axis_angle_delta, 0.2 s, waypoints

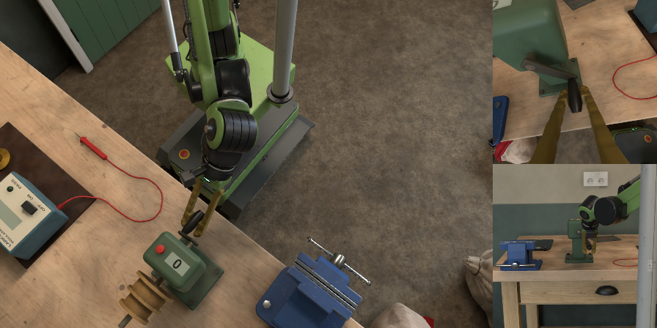R 515 355 922, 62 1 -79, 1 -100 -1, 20. Camera 595 602 1751, -30 -27 -92, -63 78 -3

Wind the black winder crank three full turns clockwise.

position: -0.1 3.4 -1.5; rotation: -0.75 0.66 0.02 0.8; gripper: 0.0
